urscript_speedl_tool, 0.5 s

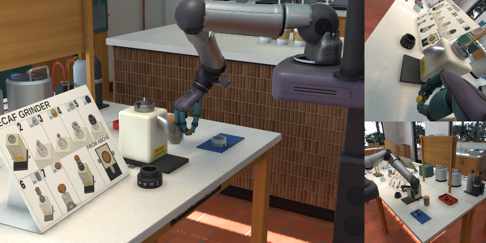R 22 591 1786, 0 100 1, -85 1 -53, 11, tips 15 28 124, 24 54 126, 7 53 126, -10 40 60, -21 40 54. Base. Camera 675, 0 30 95, 100 -1 0

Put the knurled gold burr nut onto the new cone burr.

speedl(in_tool([0.000, 0.001, -0.118, 0.00, 0.00, -1.92]), a=5)
rq_move(255)
set_thumb([0.000, 0.000, 0.000])
set_index([0.000, 0.000, 0.000])
set_middle([0.000, 0.000, 0.000])
set_ring([0.000, 0.002, -0.005])
set_little([-0.002, 0.002, -0.005])
set_base([0.000, 0.000, 0.000])
